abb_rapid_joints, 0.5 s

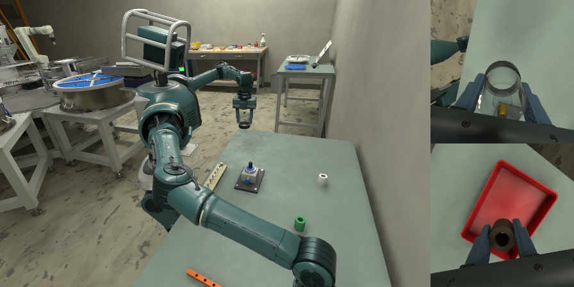R joints 111 82 -124 52 -86 72 -144, 365 -746 84, 8 -18 -98, -92 -40 0, 32. L joints 102 39 -90 117 101 -92 149, 380 122 177, 0 0 -100, 95 -32 0, 54. Torso joints 424. Base. Camera 194 -926 645, 3 87 -49, 100 -6 -5
T_ROB_R: MoveAbsJ [110.8,82.2,-124.0,51.6,-85.9,72.2,-144.1], vmax, fine, tool0;
T_ROB_R: g_MoveTo 32.3;
T_ROB_L: MoveAbsJ [101.6,39.3,-90.4,116.9,101.1,-92.3,148.9], vmax, fine, tool0;
T_ROB_L: g_MoveTo 53.8;
Set_torso [424.3];
Set_base [0.0,0.0,0.0];

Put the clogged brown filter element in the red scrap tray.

T_ROB_R: MoveAbsJ [106.5,81.4,-124.8,50.8,-82.7,68.2,-144.3], vmax, fine, tool0;
T_ROB_R: g_MoveTo 0.0;
T_ROB_L: g_MoveTo 44.2;
